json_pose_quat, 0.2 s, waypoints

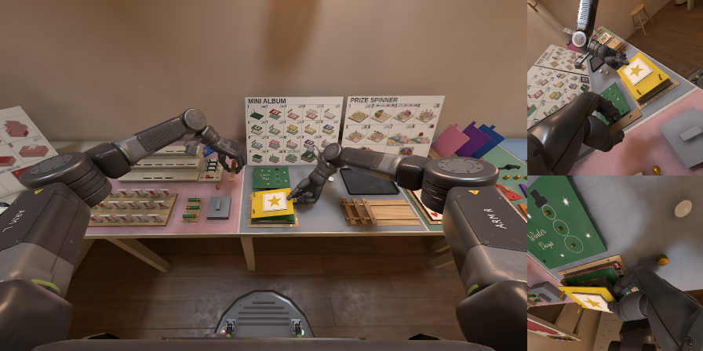R 448 -96 66, -52 85 -12, -4 -17 -99, 0, tips 15 40 124, 24 53 125, 7 53 125, -10 43 56, -22 42 51. L 548 117 116, 0 -1 -100, 0 100 -1, 14, tips 15 -31 124, 24 -60 125, 6 -60 125, -10 -42 58, -22 -41 53. Base. Head 0 47. Camera 86 0 605, 66 0 -75, 0 -100 0
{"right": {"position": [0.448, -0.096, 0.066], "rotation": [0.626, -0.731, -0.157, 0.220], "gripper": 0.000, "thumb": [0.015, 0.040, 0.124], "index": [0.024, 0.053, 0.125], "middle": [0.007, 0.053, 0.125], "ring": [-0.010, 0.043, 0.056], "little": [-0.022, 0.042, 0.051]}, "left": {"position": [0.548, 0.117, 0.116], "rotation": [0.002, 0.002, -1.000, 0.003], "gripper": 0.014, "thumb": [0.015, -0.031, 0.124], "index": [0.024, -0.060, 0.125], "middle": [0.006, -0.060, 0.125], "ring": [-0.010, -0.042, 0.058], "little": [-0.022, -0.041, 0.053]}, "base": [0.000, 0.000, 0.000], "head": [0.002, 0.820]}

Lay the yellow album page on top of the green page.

{"right": {"position": [0.448, -0.095, 0.063], "rotation": [0.613, -0.742, -0.153, 0.223], "thumb": [0.017, 0.056, 0.118], "index": [0.022, 0.045, 0.122], "middle": [0.006, 0.047, 0.122], "little": [-0.021, 0.041, 0.051]}, "left": {"gripper": 0.000, "thumb": [0.015, -0.038, 0.122], "index": [0.023, -0.058, 0.124], "middle": [0.006, -0.054, 0.123], "ring": [-0.010, -0.043, 0.057], "little": [-0.022, -0.042, 0.051]}}
